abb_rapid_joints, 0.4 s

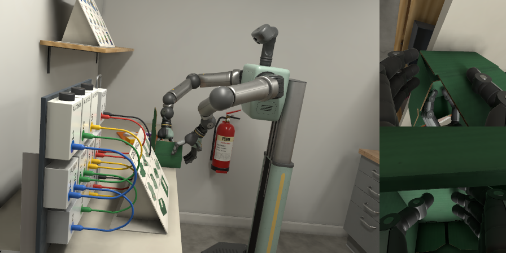R joints 80 26 -106 87 -51 4 -36, 528 -27 880, -4 37 -93, -99 -10 0, 24, tips 0 -22 145, 23 20 147, 0 19 146, -23 20 147. L joints 80 44 -111 130 -54 -50 0, 448 125 925, 48 -15 -86, 85 33 42, 66, tips 0 43 145, 23 -40 147, 0 -41 147, -23 -41 147. Torso joints 827. Base. Camera 579 1816 1451, -9 -97 -21, -99 6 13
T_ROB_R: MoveAbsJ [79.5,25.8,-105.8,86.6,-51.2,4.4,-35.9], vmax, fine, tool0;
T_ROB_R: g_MoveTo 23.6;
T_ROB_R: Set_thumb [0.0,-21.9,144.9];
T_ROB_R: Set_index [23.0,20.5,146.7];
T_ROB_R: Set_middle [0.0,19.4,146.3];
T_ROB_R: Set_ring [-23.0,19.9,146.6];
T_ROB_L: MoveAbsJ [80.4,43.6,-111.3,130.0,-54.2,-50.1,-0.1], vmax, fine, tool0;
T_ROB_L: g_MoveTo 66.3;
T_ROB_L: Set_thumb [0.0,43.2,144.8];
T_ROB_L: Set_index [23.0,-40.5,146.8];
T_ROB_L: Set_middle [0.0,-40.8,146.6];
T_ROB_L: Set_ring [-23.0,-41.0,146.7];
Set_torso [826.8];
Set_base [0.0,0.0,0.0];

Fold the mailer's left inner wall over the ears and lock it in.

T_ROB_R: MoveAbsJ [78.7,26.2,-106.1,86.9,-50.1,3.7,-36.6], vmax, fine, tool0;
T_ROB_R: g_MoveTo 24.3;
T_ROB_R: Set_thumb [0.0,-22.7,145.0];
T_ROB_R: Set_index [23.0,28.0,150.2];
T_ROB_R: Set_middle [0.0,20.1,146.1];
T_ROB_R: Set_ring [-23.0,20.1,146.3];
T_ROB_L: MoveAbsJ [80.0,35.2,-109.3,127.1,-67.6,-50.0,14.8], vmax, fine, tool0;
T_ROB_L: g_MoveTo 66.6;
T_ROB_L: Set_thumb [0.0,43.1,144.9];
T_ROB_L: Set_index [23.0,-40.8,146.9];
T_ROB_L: Set_middle [0.0,-41.2,146.7];
T_ROB_L: Set_ring [-23.0,-41.4,146.8];
Set_base [0.0,0.1,0.0];
